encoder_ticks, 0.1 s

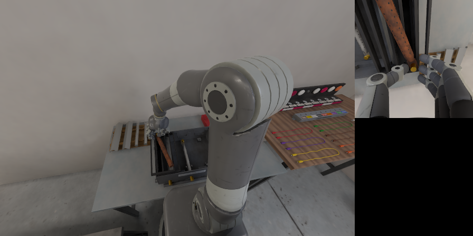R joints -2 9 19 123 -5 45 -80, 488 188 179, 12 18 -98, 10 98 19, 24, tips 0 -25 175, 30 22 178, 0 22 178, -30 22 178. Torso joints 742. Base. Camera 19 143 788, 68 -12 -72, -18 -98 0
2028,2152,2264,3446,1990,2559,1141,24,0,-25,175,30,22,178,0,22,178,-30,22,178,742,0,0,2048

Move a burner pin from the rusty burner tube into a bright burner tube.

2027,2153,2264,3447,1991,2556,1143,12,0,-18,175,30,14,178,0,17,178,-30,14,178,742,0,0,2048
